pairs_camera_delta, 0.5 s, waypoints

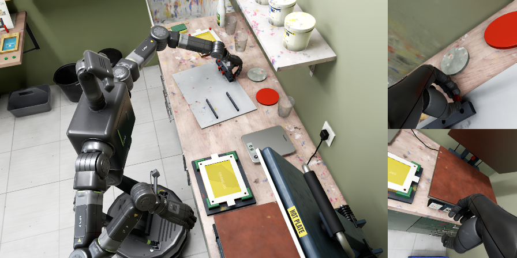R -46 327 1246, 5 61 79, 99 5 -10, 38, tips 15 20 124, 21 74 125, 4 74 126, -12 74 122, -28 76 109. L 230 -310 1924, 4 61 79, -92 33 -20, 10, tips 14 -31 125, 24 -55 126, 6 -56 126, -10 -40 66, -22 -39 60. Base. Camera 1383, -5 -61 -79

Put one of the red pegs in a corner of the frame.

R: position x=+0 y=+0 z=+0 thumb thumb_x=+0 thumb_y=+0 thumb_z=+0 index index_x=+0 index_y=+0 index_z=+0 middle middle_x=+0 middle_y=+0 middle_z=+0 ring ring_x=+0 ring_y=+0 ring_z=+0 little little_x=+0 little_y=+0 little_z=+0 | L: position x=-1 y=-6 z=-6 grip=-10 thumb thumb_x=+3 thumb_y=-20 thumb_z=-7 index index_x=-2 index_y=+7 index_z=-3 middle middle_x=-1 middle_y=+11 middle_z=-5 ring ring_x=+0 ring_y=+0 ring_z=-6 little little_x=+2 little_y=+0 little_z=-5 | base forward=+0 left=+0 turn_left=+0.0
